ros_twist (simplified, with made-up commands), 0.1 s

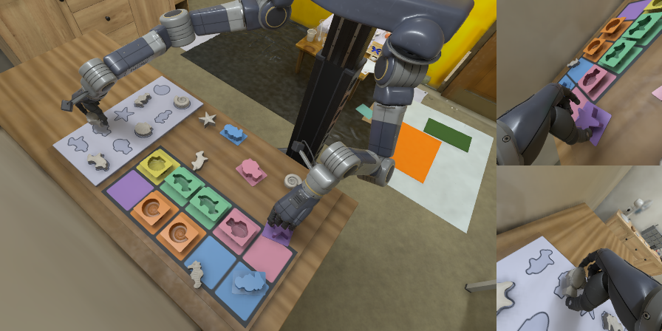R 631 -499 91, 0 0 -100, 18 -98 0, 44, tips 15 6 124, 15 86 125, 6 44 65, -10 42 57, -22 42 52. L 508 181 83, 0 0 -100, -97 26 0, 37, tips 15 -11 124, 15 -83 126, 6 -44 74, -10 -40 66, -22 -39 60. Base. Camera 812 249 783, -45 -30 -84, -63 78 6

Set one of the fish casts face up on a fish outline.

right_twist: {linear: {x: -0.008, y: -0.021, z: -0.089}, angular: {x: -0.03, y: 0.00, z: -0.21}}
right_gripper: {position: 0.029}
right_thumb: {thumb_x: 0.000, thumb_y: 0.000, thumb_z: 0.000}
right_index: {index_x: 0.000, index_y: 0.000, index_z: 0.000}
right_middle: {middle_x: 0.000, middle_y: 0.000, middle_z: 0.000}
right_ring: {ring_x: 0.000, ring_y: 0.000, ring_z: 0.000}
right_little: {little_x: 0.000, little_y: 0.000, little_z: 0.000}
left_twist: {linear: {x: 0.000, y: 0.000, z: 0.000}, angular: {x: 0.00, y: 0.00, z: 0.00}}
left_gripper: {position: 0.037}
left_thumb: {thumb_x: 0.000, thumb_y: 0.000, thumb_z: 0.000}
left_index: {index_x: 0.000, index_y: 0.000, index_z: 0.000}
left_middle: {middle_x: 0.000, middle_y: 0.000, middle_z: 0.000}
left_ring: {ring_x: 0.000, ring_y: 0.000, ring_z: 0.000}
left_little: {little_x: 0.000, little_y: 0.000, little_z: 0.000}
cmd_vel: {linear: {x: 0.000, y: 0.000}, angular: {z: 0.00}}
